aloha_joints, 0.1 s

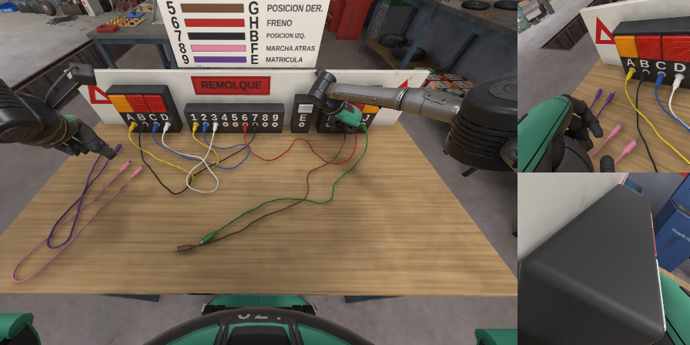R joints 94 24 -109 59 -122 92 -46, 642 -290 33, 18 -12 -98, -1 -99 12, 0, tips 15 35 105, 19 56 108, 6 45 63, -10 43 55, -22 42 50. L joints 105 92 -99 135 -128 81 -79, 435 355 140, 19 -16 -97, -63 -77 0, 13, tips 17 -27 107, 17 -66 108, 6 -44 74, -10 -40 66, -21 -39 60. Torso joints 256. Base. Head 0 46. Camera 124 0 452, 62 0 -79, 0 -100 0
[1.836, 1.609, -1.724, 2.350, -2.241, 1.407, -1.378, 0.13, 0.017, -0.027, 0.107, 0.017, -0.066, 0.108, 0.006, -0.044, 0.074, -0.010, -0.040, 0.066, -0.021, -0.039, 0.060, 1.644, 0.418, -1.908, 1.031, -2.125, 1.611, -0.805, 0.00, 0.015, 0.035, 0.105, 0.019, 0.056, 0.108, 0.006, 0.045, 0.063, -0.010, 0.043, 0.055, -0.022, 0.042, 0.050, 0.256, 0.000, 0.000, 0.000, 0.000, 0.799]

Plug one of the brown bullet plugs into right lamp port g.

[1.834, 1.599, -1.726, 2.340, -2.240, 1.407, -1.377, 0.14, 0.017, -0.027, 0.107, 0.017, -0.066, 0.108, 0.006, -0.044, 0.074, -0.010, -0.040, 0.066, -0.021, -0.039, 0.060, 1.638, 0.397, -1.905, 0.980, -2.124, 1.594, -0.832, 0.00, 0.020, 0.055, 0.094, 0.023, 0.037, 0.094, 0.006, 0.045, 0.063, -0.010, 0.043, 0.055, -0.022, 0.042, 0.051, 0.256, 0.000, 0.000, 0.000, 0.000, 0.798]
